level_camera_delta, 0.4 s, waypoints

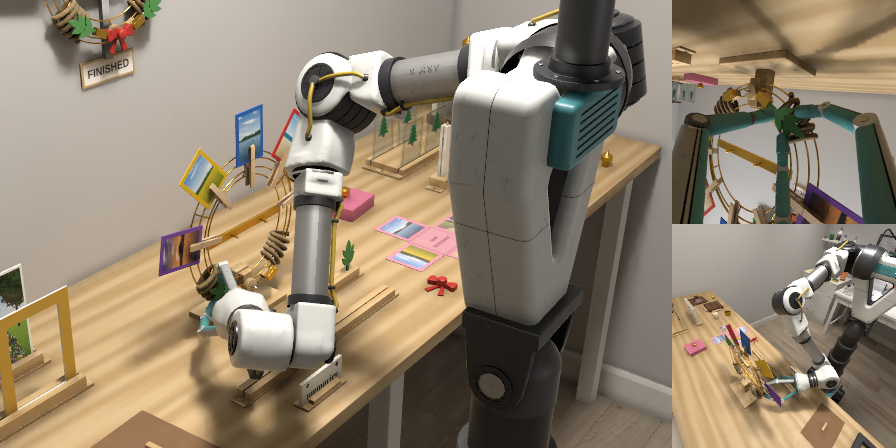R -161 847 1404, -26 30 92, -93 -35 -14, 28, tips 0 -19 198, 20 10 199, -19 9 199. Base. Camera 938, 1 46 89, 100 -2 0

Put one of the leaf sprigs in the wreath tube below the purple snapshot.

R504505509499504499485t500499500i494499499m506499499 B500500500
